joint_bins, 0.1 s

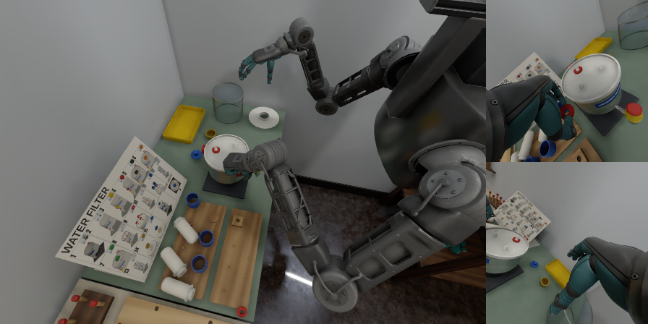R joints 20 17 5 131 33 -99 -3, 509 -244 1114, 24 9 -97, 91 33 25, 96, tips 15 -12 123, 21 106 124, 4 106 125, -13 107 122. L joints 30 33 -37 120 29 -87 33, 505 120 981, -2 -1 -100, -96 27 1, 14, tips 17 -26 107, 17 -66 108, 7 -44 68, -10 -41 61. Torso joints 391. Base. Camera 434 517 1638, 8 -56 -82, -98 -19 3

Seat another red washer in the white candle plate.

128 128 128 128 128 128 128 255 128 128 128 128 128 128 128 128 128 128 128 128 136 116 122 119 123 124 131 29 128 128 128 128 128 128 128 128 128 128 128 128 128 128 128 128
